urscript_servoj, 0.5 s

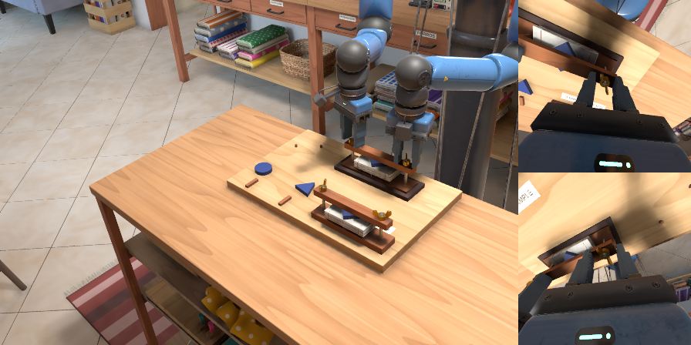R joints -26 0 107 0 -107 -137, 394 -63 117, 0 0 -100, -29 -96 0, 43. L joints -21 -2 109 0 -107 33, 396 96 116, 0 0 -100, -22 98 0, 32. Torso joints 816. Base. Camera 1324 639 837, -53 -62 -57, -71 70 -10
servoj([-0.4503, -0.0059, 1.8749, 0.0019, -1.8705, -2.3935]) # right
rq_move(139) # right
servoj([-0.3632, -0.0395, 1.9085, -0.0012, -1.8656, 0.5816]) # left
rq_move(167) # left
set_torso([0.816])
set_base([0.000, 0.000, 0.0000])

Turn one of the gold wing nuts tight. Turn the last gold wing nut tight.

servoj([-0.4505, -0.0053, 1.8746, 0.0000, -1.8730, -2.4949]) # right
rq_move(239) # right
servoj([-0.3632, -0.0394, 1.9088, -0.0010, -1.8660, 0.6853]) # left
rq_move(239) # left
set_base([0.000, 0.000, -0.0001])
